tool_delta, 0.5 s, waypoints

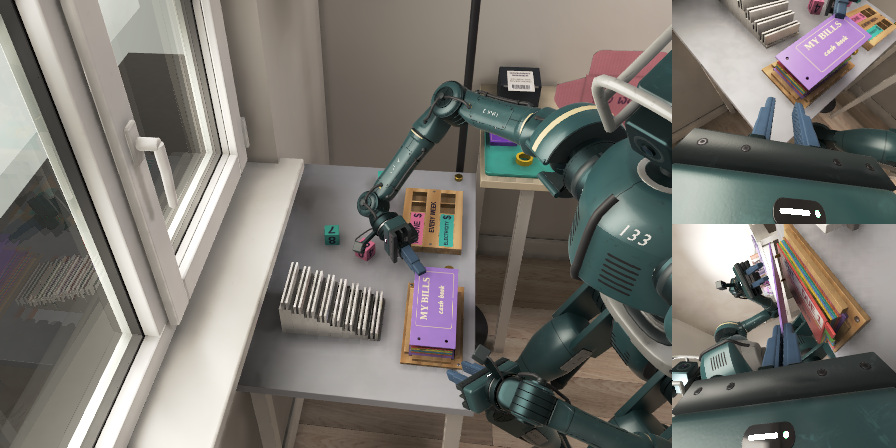R 132 1086 1019, 45 18 -87, 3 97 22, 2. L 186 1091 755, -43 57 70, 85 0 52, 25. Base. Camera 1161, -3 68 74, 100 5 0

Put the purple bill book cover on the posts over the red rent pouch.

R501509501500501500498 B500500500
